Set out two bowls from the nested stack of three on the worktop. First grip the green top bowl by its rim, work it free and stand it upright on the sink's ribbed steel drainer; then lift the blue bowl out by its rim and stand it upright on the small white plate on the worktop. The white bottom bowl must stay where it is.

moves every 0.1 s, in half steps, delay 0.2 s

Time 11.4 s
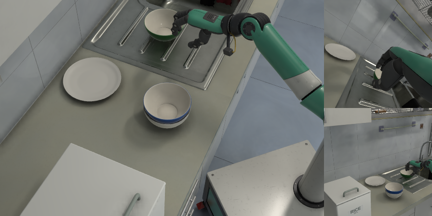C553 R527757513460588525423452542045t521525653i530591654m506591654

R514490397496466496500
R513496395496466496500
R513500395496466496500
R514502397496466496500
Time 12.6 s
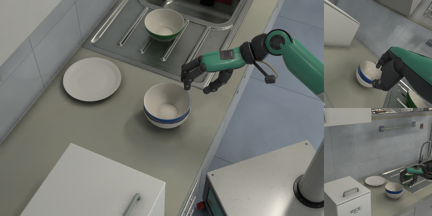C553 R534756463458591500409458498045t521525653i530591654m506591654

hold
R496512500t500506500i500495500m500495500
R492524501i500490500m500489500
R486540499t500506500i500490500
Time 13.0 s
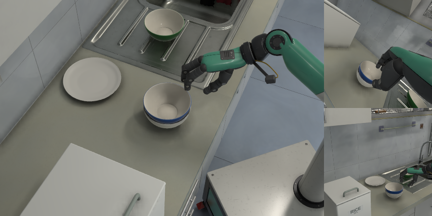C553 R534757463458591499409458498043t521526653i530590654m506590654

R482552499t500504500i500496500m500495500
R484554499t500504500i500497500m500498500
R490550499t500504500
R494540500t500502500i500499500
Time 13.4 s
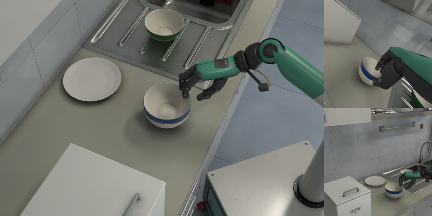C553 R531767463458591499409458498027t521533653i530581654m506580654

R496528500t501510498i500493499m500496499
R498514500t500503500i500499500m500499500
Rt500508498i500495499m500497499
Rt499497501i500503501m500502501
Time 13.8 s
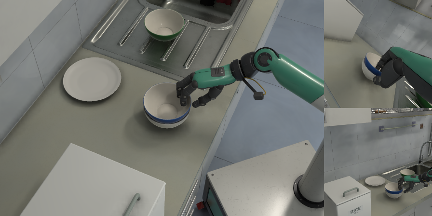C553 R530774463458591499409458498016t522540652i530576654m506577654

hold
Rt500498501i500500501m500499501
Rt500504500i500495500m500495500
Rt500505500i500494500m500494500
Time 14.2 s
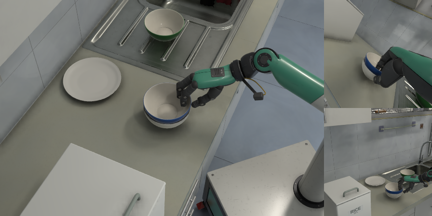C553 R530774463458591499409458498020t521538653i530578655m506579655

Rt500505500i500494500m500494500
Rt500504500i500494500m500499500
Rt500499500i500494500m500500499
Rt500505498i500496498m500496498
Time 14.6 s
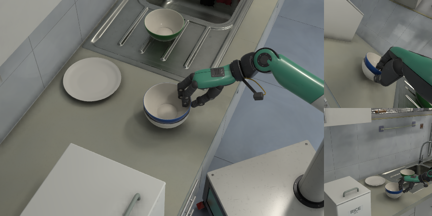C553 R530774463458591499409458498010t521542654i530571655m506573655

Rt502517494i500489495m500492497
Rt503528489i500483492m500490496
Rt503527490
Rm501490496
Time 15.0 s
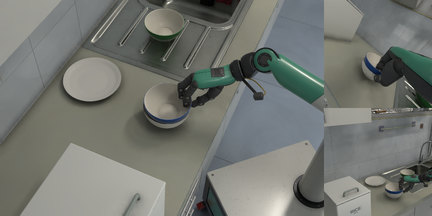C553 R530774463458591499409458498007t522544653i530569654m505572654

hold
Ri498483493
hold
R500498500
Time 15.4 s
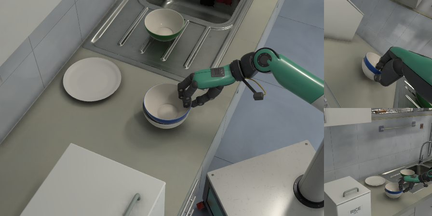C553 R530774463458591500409458498006t522544653i531569654m506572655

R500490500500500504500
R500480500498500506500t503529488i499480491m500488494
R502464500499500508500
R502450500501500508500
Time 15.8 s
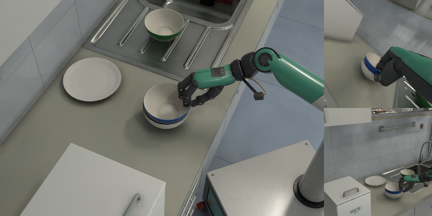C553 R530772463457590499410457498006t522545653i530569655m506573655

R500444500501500508500
R500444500
R500456500498500506500
R500470500
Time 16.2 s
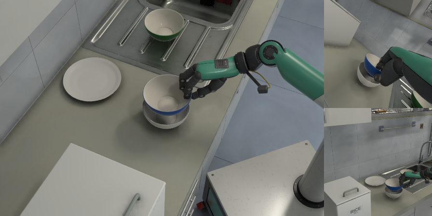C553 R530761463453588499412453498006t522545652i530569655m505573655

hold
R500494500
hold
hold
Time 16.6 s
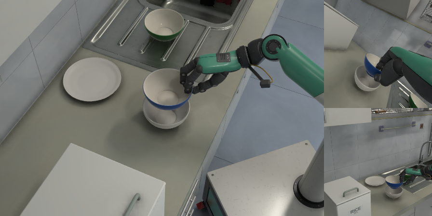C553 R530757463452587499413452499006t522545652i530569655m505573655

hold
R488496505500502502500
R473494514500504502500
R455494523500506502500
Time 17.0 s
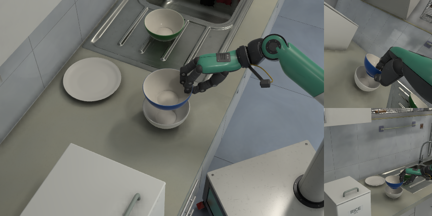C553 R529757463451587499413451499006t522545652i530569655m505573655

R440494530500510502500
R424496537500512502500
R414496541500514502500t503528489m502487494
R411498544500514502500
